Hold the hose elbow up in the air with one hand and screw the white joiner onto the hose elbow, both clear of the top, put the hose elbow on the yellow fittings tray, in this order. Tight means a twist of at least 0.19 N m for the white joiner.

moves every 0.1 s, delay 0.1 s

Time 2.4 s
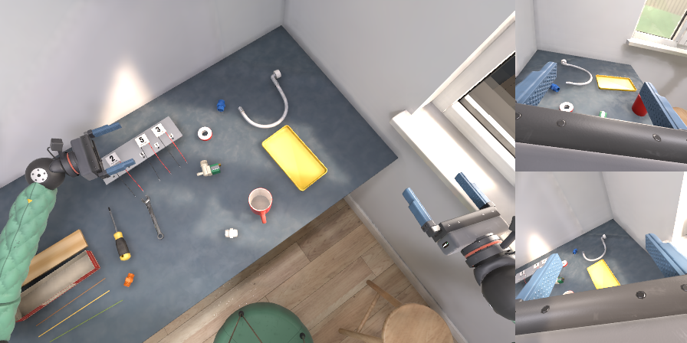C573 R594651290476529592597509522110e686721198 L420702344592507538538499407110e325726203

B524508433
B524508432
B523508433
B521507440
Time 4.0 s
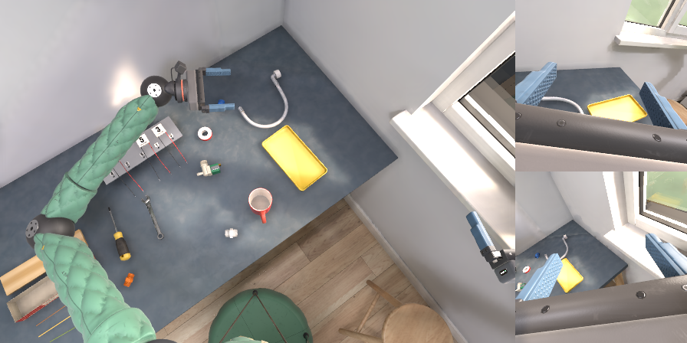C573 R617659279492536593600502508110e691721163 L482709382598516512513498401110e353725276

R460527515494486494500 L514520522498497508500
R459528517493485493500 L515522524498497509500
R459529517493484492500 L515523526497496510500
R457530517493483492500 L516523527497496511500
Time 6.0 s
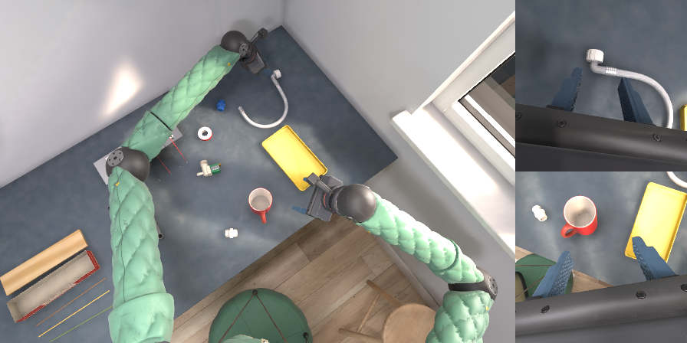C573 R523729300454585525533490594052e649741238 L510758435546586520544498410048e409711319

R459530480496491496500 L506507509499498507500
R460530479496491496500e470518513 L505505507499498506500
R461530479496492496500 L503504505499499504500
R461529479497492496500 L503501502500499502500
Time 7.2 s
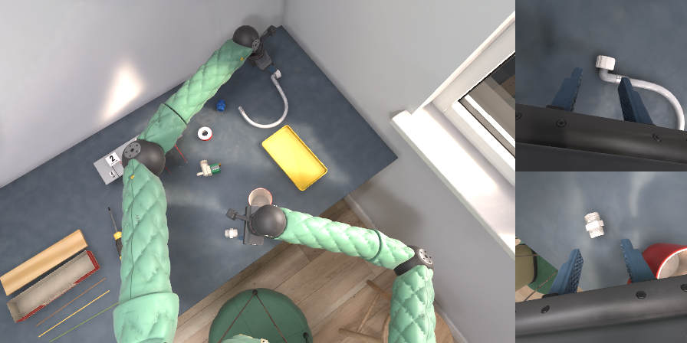C573 R485759281463593502506500600051e618755251 L512761438539590520546500411048e418709322

R498500498500499500500 L500498498
hold
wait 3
R501498498 L501497498
R501497497 L501496498
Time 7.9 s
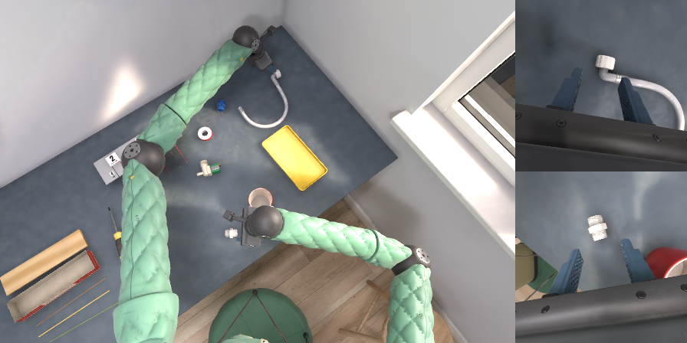C573 R484760281463593502505500600051e617755252 L512761438539590520546500411048e418709322

L501496498
hold
hold
R497507498500498500500 L503506498
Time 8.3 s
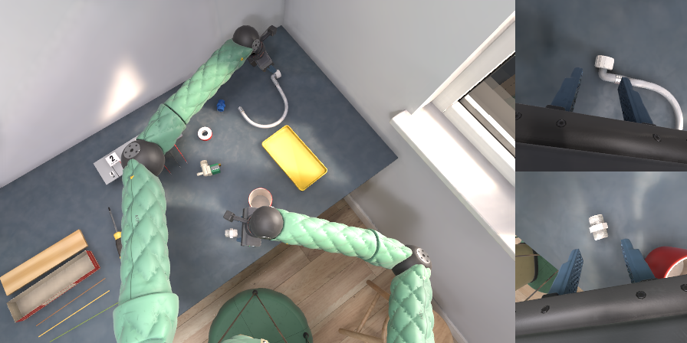C573 R484760281463593502504500600051e617755252 L512761438539590520546500411048e418709322

R493516498500496500500 L507515498
R490523498500495500500 L510522498500500501500
R490524498500496500500 L511523499
R490523497500497500500e493513493 L510523500
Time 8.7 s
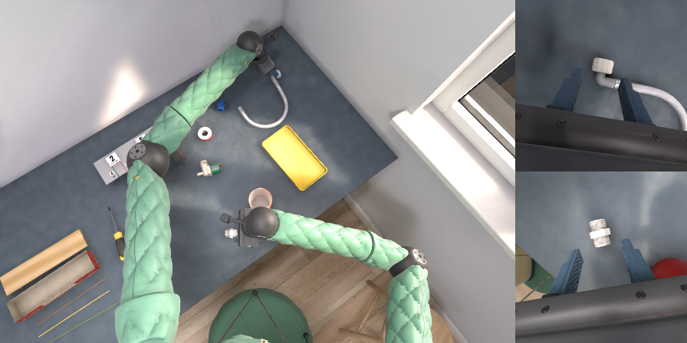C573 R480769280463593499499500600051e615758250 L515769438539590520546500411048e422713322

R491522498 L509520502
R492519498 L509516502
R494515499 L507512502
R496510498 L505508501500499500500
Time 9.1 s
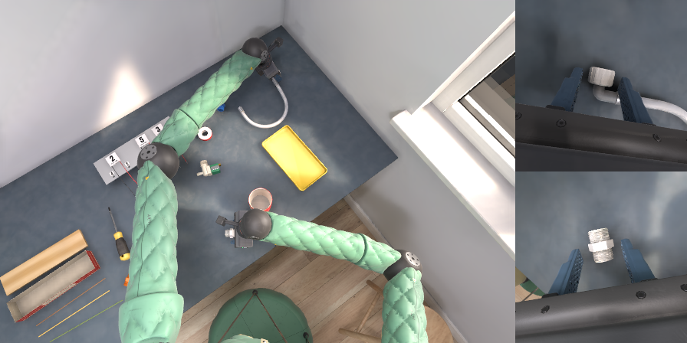C573 R476778280463593498497501600051e612762248 L519778440539590520546500411048e428716322

R497505498 L503504500
R499501499 L501501499
hold
R501498499500500500460 L500498498500500500460
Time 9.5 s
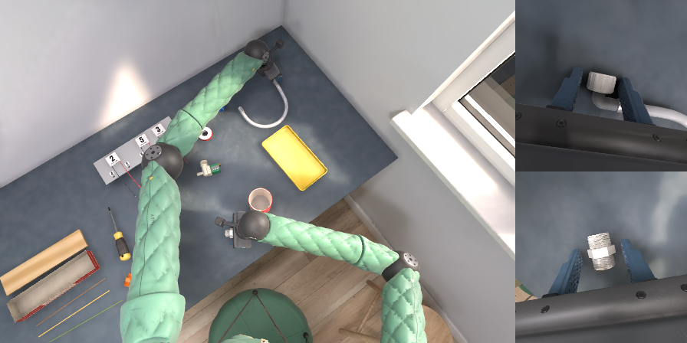C573 R476779280463593499497501600051e612763248 L520779440539590520547500412048e429716322

R500499499500500500460 L500498498500500500460
R500499499501500500460 L500498498500500500460
R500499499501500500463 L501498498500500500468
R501498499
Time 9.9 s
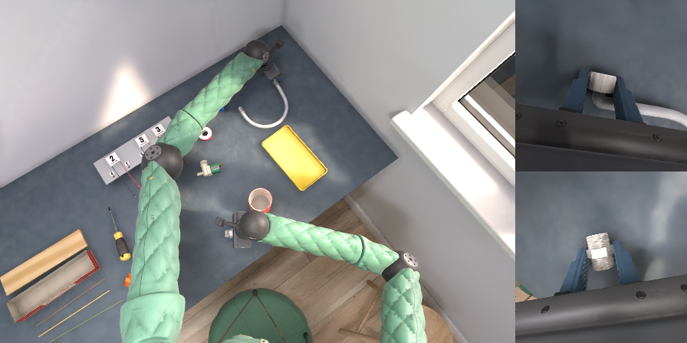C573 R476779280463593499497500600032e612763248 L520779440539590520547499412032e429716322

hold
L500497499
hold
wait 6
R501487499 L501487496
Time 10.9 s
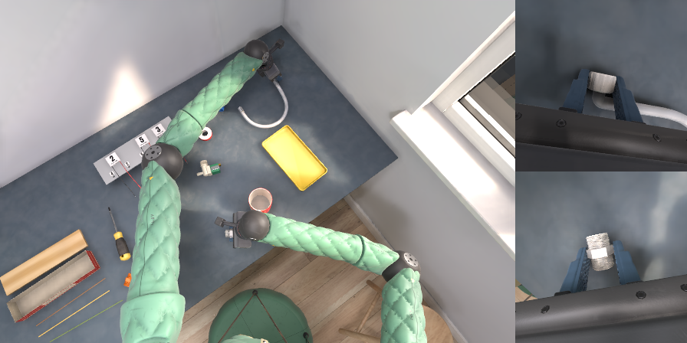C573 R476779280463593499497500600032e612763248 L519779440539590520547499412032e429716322

R501475499 L502476494
R502467499499500501500 L503468493
R505466499498500501500 L505467491
R510465501497501501500 L507464487
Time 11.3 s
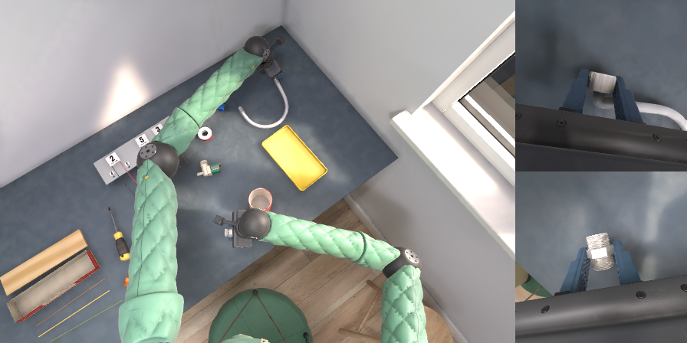C573 R477767280462593498497501600032e612758252 L521768437539590520547500412032e425712323

R514464502496502501500e505490506 L509462483
R519464503495503501500 L511460478
R522465503494504501500 L514459474
R526467504493505502500 L516461470
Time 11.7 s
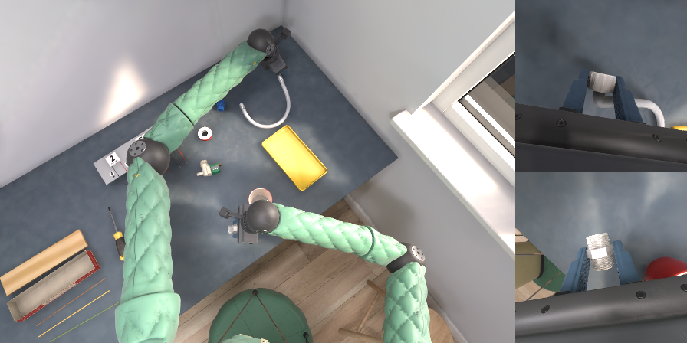C573 R483754282461592494501507600032e616753254 L524754430539590521547500412032e419707323

R529468505492505502500 L519462465500501500500
R530469505491505502500 L519463463
R529470505491505502500 L519464463501502500500
R530470505492505502500 L519463465502503500500
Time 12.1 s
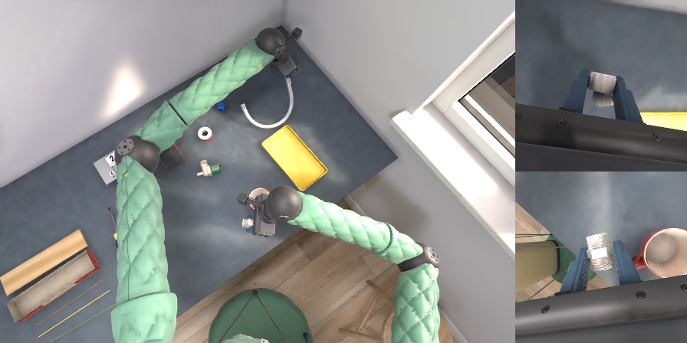C573 R495741284457589486508519598032e624749253 L532739416539590521546501411032e414702323

R530469505492504502500 L517461467502505500500
R529469506491504502500e526477499 L514459470504508501500
R528470507491505503500e528474498 L510459473506510501500
R529471510492505503500e523481496 L506460474507512500500
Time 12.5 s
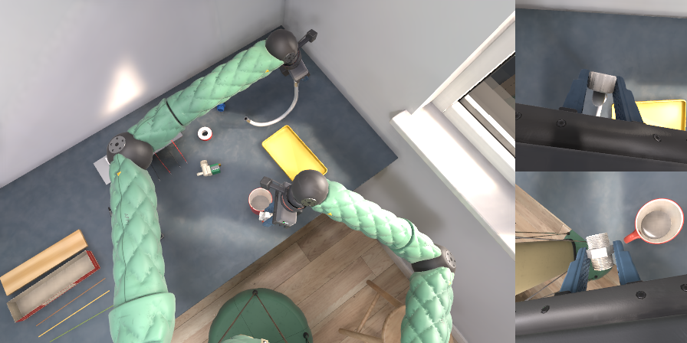C573 R508728287453585478514532594032e635740252 L538722403540589522538506408032e411696323

R529473512492505502500 L501463472508514501500
R527475515491505502500 L495467469509515501500
R528476518491506502500 L490471464510516501500
R527477520491505502500 L486479459510516501500e472496490
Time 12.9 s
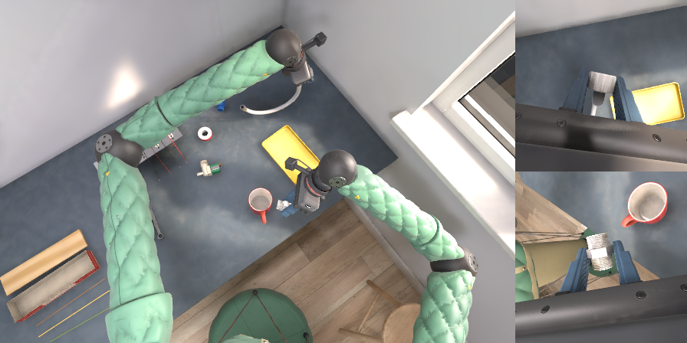C573 R520717293448580471520545587032e641734250 L538708390544586525518519403032e402691321

R527478522491505502500 L484484455509516501500
R528478524491505503500e515477500 L481486452510517501500
R527480524491506503500e517473500 L481488451510517501500
R526479524492506502500 L480489451509517501500
